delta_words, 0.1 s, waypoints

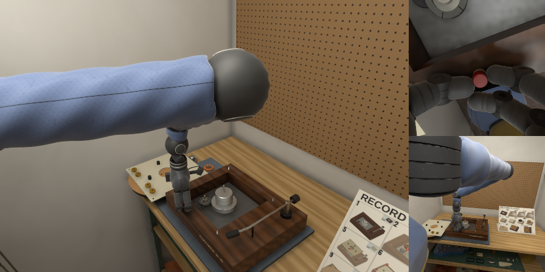R -116 704 790, -1 100 1, 18 1 -98, 2, tips 0 -14 159, 15 19 162, -15 1 156. Base. Camera 796, -2 47 88, 100 5 0

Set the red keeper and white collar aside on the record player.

R right 1 up 3 tipnear 1 tipright 1 open 22t500489500i500510499m500519503 B500500500
